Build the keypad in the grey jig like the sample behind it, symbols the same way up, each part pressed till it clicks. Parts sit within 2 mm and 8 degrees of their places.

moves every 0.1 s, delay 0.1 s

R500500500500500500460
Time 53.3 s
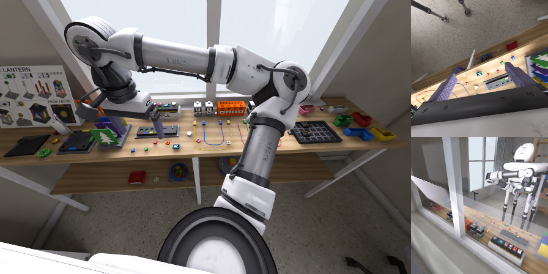C547 R451576324500600501401500516110e539538322

R498503508500505500460
R495508520499512500460
R491514535499520500460
R487518546499527500460
R486521553500531500460
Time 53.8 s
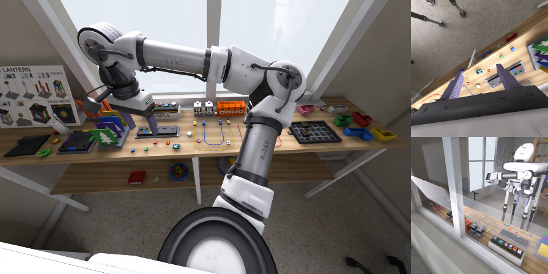C547 R448581337500600499409500540070e536538324

R486521554501531500460e480516516
R486521555501531500468e478520518
R485522555500532500500
R486521552501530500500
R488518546501527500500
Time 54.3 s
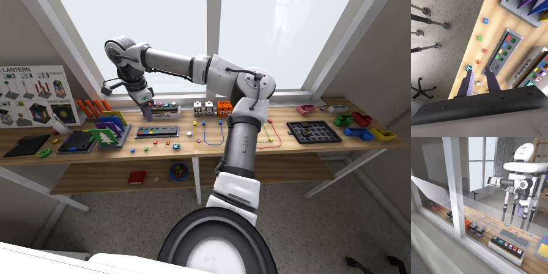C547 R441592364501600499443501582027e524545331

R490514536501521500500
R493510526501515501500
R496506514501509501500
R499502506
hold
